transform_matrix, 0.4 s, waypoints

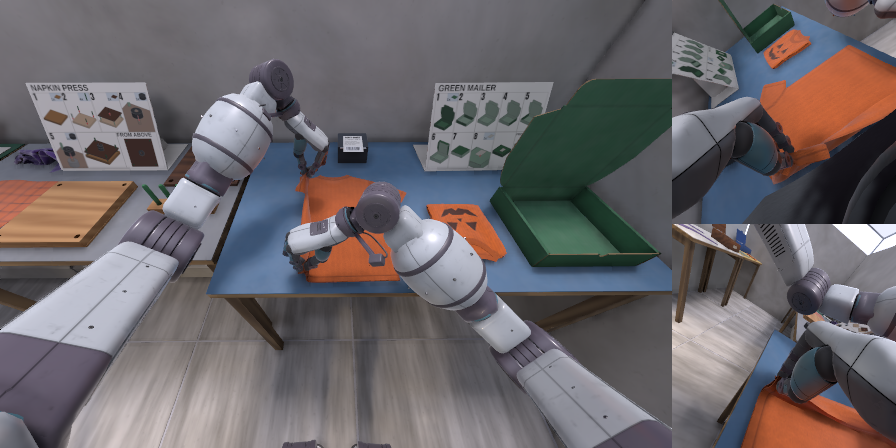R 504 84 853, -1 25 -97, -1 97 25, 0, tips 19 46 153, 25 64 155, 6 62 153. L 812 89 915, 0 21 -98, -1 98 21, 0, tips 22 -47 154, 33 -64 155, 7 -62 155. Base. Head 0 50. Camera 224 0 1351, 64 0 -77, 0 -100 0
right matrix: -1.000 -0.006 -0.008 0.504 -0.007 0.969 0.249 0.084 0.006 0.249 -0.969 0.853; gripper: 0.000; thumb: 0.019 0.046 0.153; index: 0.025 0.064 0.155; middle: 0.006 0.062 0.153
left matrix: -1.000 -0.006 -0.004 0.812 -0.007 0.978 0.207 0.089 0.003 0.207 -0.978 0.915; gripper: 0.000; thumb: 0.022 -0.047 0.154; index: 0.033 -0.064 0.155; middle: 0.007 -0.062 0.155
base: 0.000 0.000 0.000
head: 0.001 0.874

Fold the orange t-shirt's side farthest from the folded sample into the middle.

right matrix: -1.000 -0.005 -0.008 0.504 -0.007 0.967 0.256 0.083 0.007 0.256 -0.967 0.852; thumb: 0.024 0.073 0.142; index: 0.029 0.044 0.146; middle: 0.007 0.056 0.150
left matrix: -1.000 -0.002 -0.003 0.813 -0.002 0.978 0.208 0.084 0.002 0.208 -0.978 0.916; thumb: 0.025 -0.077 0.142; index: 0.029 -0.046 0.147; middle: 0.007 -0.053 0.150
